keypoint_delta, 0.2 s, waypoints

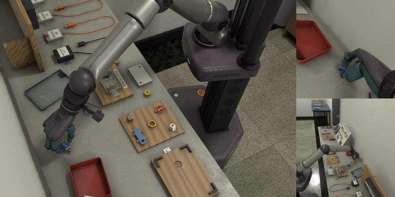R -216 986 537, 0 100 0, -71 0 -70, 29, tips 15 25 124, 24 69 125, 6 69 125, -10 40 66, -21 39 60. Base. Camera 1013, 4 80 59, 100 -6 0

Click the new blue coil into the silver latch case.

R501507500494501494505501504t500504500i500495500m500495500r500500500l500500500
